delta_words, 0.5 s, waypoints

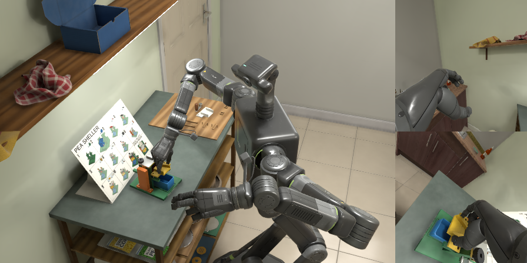R -192 1253 1438, -13 99 8, -53 0 -85, 31, tips 15 15 124, 15 77 126, 6 45 63, -10 43 56, -22 41 51. L -61 874 849, -67 65 35, 73 50 47, 61, tips 15 -8 124, 24 -85 125, 6 -85 125, -10 -40 66, -21 -39 59. Base. Camera 1382, -2 59 80, 100 3 0

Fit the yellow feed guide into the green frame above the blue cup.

R right 2 away 2 ccw 1 tipleft 1 close 15t501516498i501484497m500500500r500500500l501499500 L right 0 tipaway 0 open 1t500500500i500500500m500500500r500500500l500500500 B500500500
